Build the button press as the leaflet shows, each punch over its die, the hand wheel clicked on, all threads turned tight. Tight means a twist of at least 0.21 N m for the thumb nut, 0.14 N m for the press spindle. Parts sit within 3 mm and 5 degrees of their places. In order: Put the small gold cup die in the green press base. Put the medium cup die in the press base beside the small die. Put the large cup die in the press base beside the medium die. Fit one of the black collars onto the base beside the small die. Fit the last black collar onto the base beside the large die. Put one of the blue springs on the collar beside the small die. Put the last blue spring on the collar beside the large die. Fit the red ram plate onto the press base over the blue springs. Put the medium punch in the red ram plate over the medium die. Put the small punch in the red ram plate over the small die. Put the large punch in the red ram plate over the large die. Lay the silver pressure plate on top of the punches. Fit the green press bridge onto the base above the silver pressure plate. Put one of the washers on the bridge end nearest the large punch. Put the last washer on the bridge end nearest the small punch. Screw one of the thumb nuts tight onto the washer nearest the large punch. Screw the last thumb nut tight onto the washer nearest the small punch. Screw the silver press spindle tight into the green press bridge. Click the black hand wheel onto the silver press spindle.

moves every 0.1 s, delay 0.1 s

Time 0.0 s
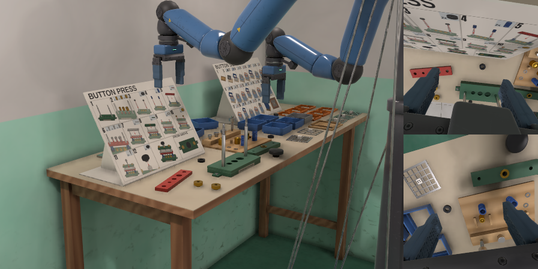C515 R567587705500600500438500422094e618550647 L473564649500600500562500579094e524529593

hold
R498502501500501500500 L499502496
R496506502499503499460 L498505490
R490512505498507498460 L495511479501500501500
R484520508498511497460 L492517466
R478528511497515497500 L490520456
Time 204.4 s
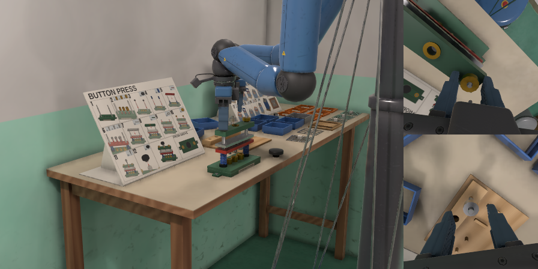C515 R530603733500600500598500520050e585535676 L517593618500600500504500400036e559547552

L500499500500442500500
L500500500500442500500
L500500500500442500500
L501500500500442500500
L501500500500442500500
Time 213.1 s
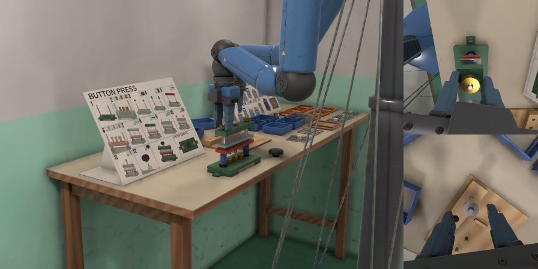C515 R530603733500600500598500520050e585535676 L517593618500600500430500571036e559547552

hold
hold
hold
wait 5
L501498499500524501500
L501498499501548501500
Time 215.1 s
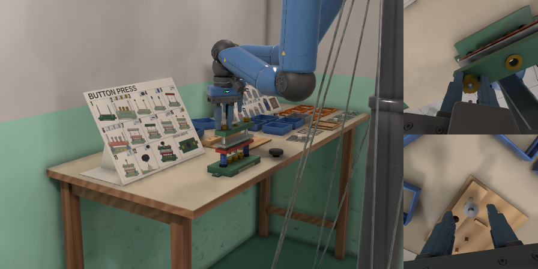C515 R530603733500600500598500520050e585535676 L517593619500600500595500530025e559547552

L500498497500540501500
L500498497499527500500
L500500499500497500500
hold
hold
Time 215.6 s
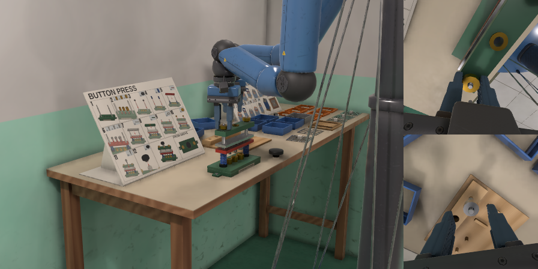C515 R530603733500600500598500520050e585535676 L517593619500600501598500480025e559547552

hold
hold
L500499500500508500500
L500499500499517500500
L500500500500499500500
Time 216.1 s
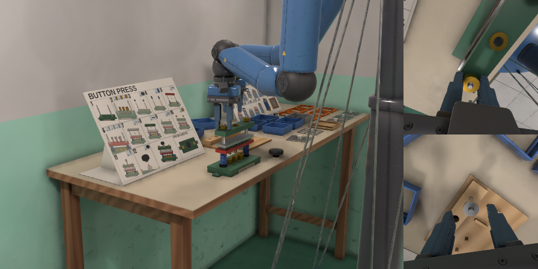C515 R530603733500600500598500520050e585535676 L517593619500600501596500473025e559547552

hold
hold
hold
hold
L500499499500507500500
L500499499499514500500
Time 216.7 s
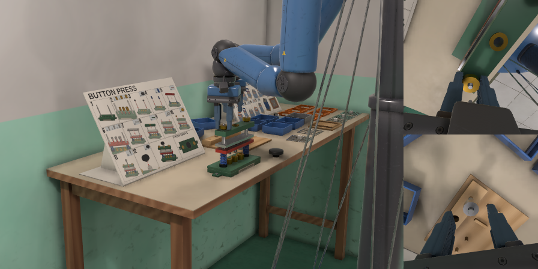C515 R530603733500600500598500520050e585535676 L517593619500600501597500476025e559547552

L500499500499518500500
L500499500500519500500
L500499500501512500500
hold
L500499500500502500500
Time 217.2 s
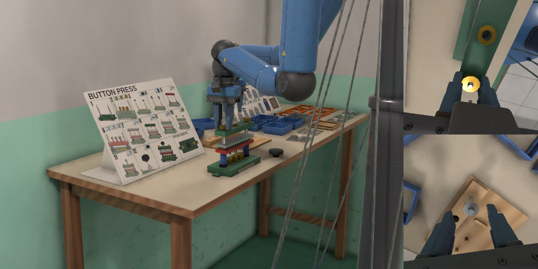C515 R530603733500600500598500520050e585535676 L517593618500600500588500453027e559547552

hold
hold
R500507499
R501515497
R501520498
R500522499
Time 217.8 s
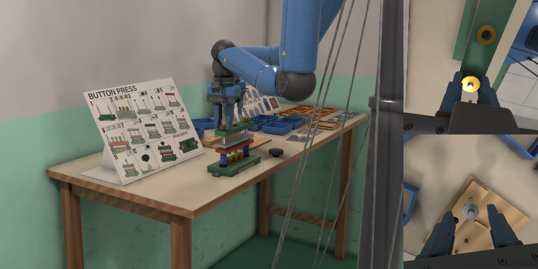C515 R530606733500600500598500520050e585535676 L517593618500600500588500452027e559547552

R500517500
R501509500
R500503500
hold
hold
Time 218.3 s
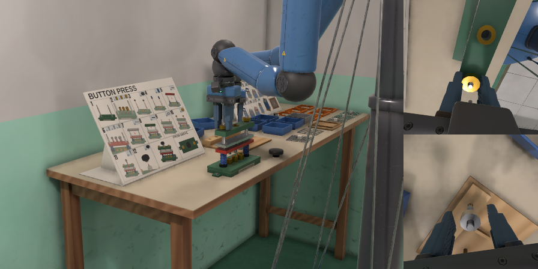C515 R530614732500600500598500520050e584534677 L517593618500600500588500452027e559547552

R500500500500500500467 L500499500500501500510
hold
hold
hold
L501500500500500500500
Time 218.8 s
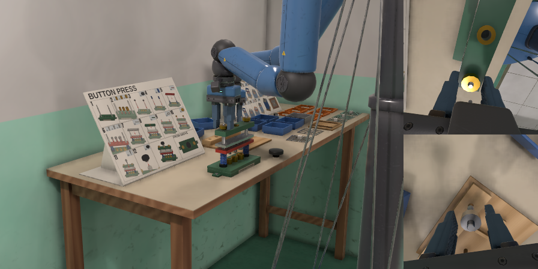C515 R530614732500600500598500520036e584533677 L517593618500600500587500452037e559547552

hold
R500498500 L500499499
R500494500 L500492499
R501489500 L500485499
R501484499 L498485497
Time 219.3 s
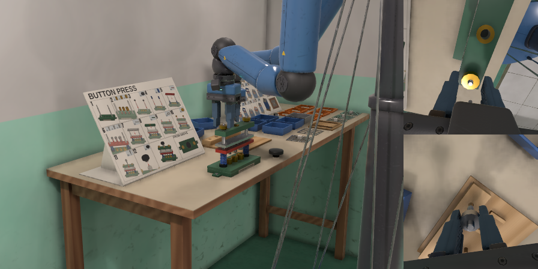C515 R530613733500600500598500520027e584534677 L517590618500600500588500452037e559547552

R499480498 L494488492
R494477492 L488495484
R488476486 L483502478
R485478483 L485504480
R485480483 L491503487
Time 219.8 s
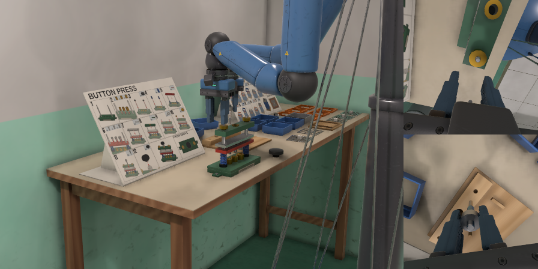C515 R527601728500600500598500520027e585535674 L511587611501600501588500452037e560547551

R489485487 L496501494
R494491493
R498496497
hold
hold
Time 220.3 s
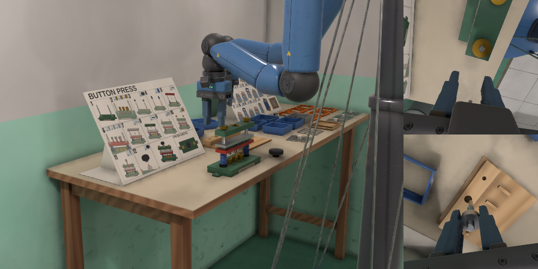C515 R523595723500600500598500520027e584536672 L509588609500600500588500452037e561547550

hold
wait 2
L500500500
hold
hold
L500500499 B499500500
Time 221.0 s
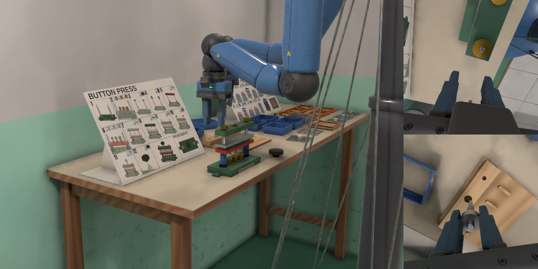C515 R523595723500600500598500520027e584536672 L509588609500600500588500452037e561547550

B492501500
B479502500
R502498498 B464503500
B453504500
B446505500
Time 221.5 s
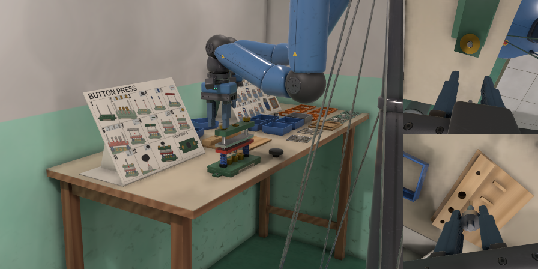C515 R528597719501600499598499520027e590536666 L515589604501600500588499452037e568547545

B444505500
B447505500
B455504500
B466503500
B479502500
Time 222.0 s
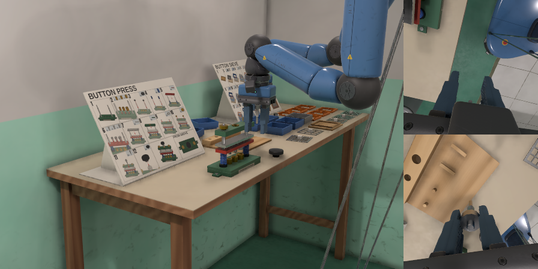C515 R553595699500600500598500520027e613536648 L540587584500600501588500452037e591547526

hold
hold
hold
hold
hold
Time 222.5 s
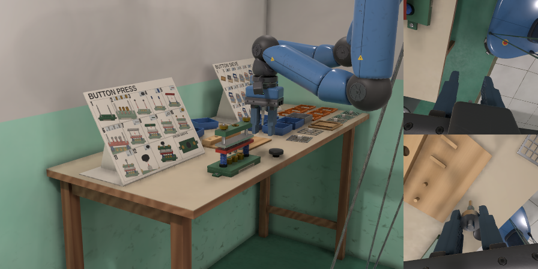C515 R556596697500600499598500520027e617536645 L543588582500600500588500452037e595547523

hold
R498496494500498500500 L506505495
R492495488500495500500 L509513491
R485491478500490500500 L512520486
R479488468500486500500 L515523484
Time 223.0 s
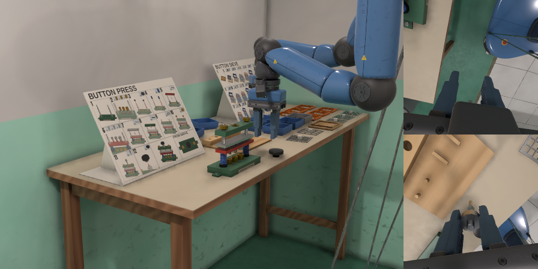C515 R555594694500600500597500524027e617536644 L546591580500600500588500452037e597547521

R474484459500483500500 L513519486
R471481454500482500500 L509512491
R470480453500481500500 L505505495
R470481454499480500500
R470482453499480500500
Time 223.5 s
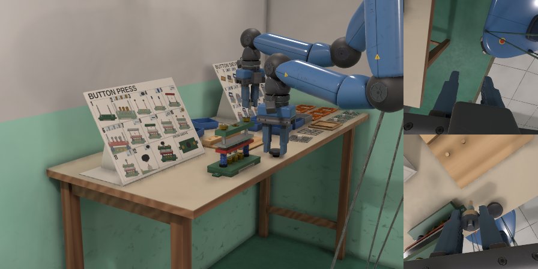C515 R542587674500600500586500550027e611536636 L551599574500600500588500452037e603546514

R472483452499480500500
R478488452499481500500
R485492453500482501500 L500500500
R492495459500485501500
R497498467499489500500
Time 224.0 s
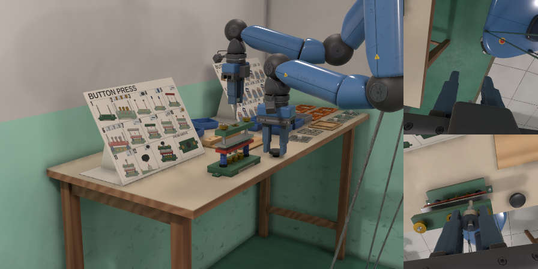C515 R527578645500600500558500581027e604533627 L551599574500600500588500452037e603546514

R499500478499492500500
R500501487500495500500
R500500495
hold
R500499500
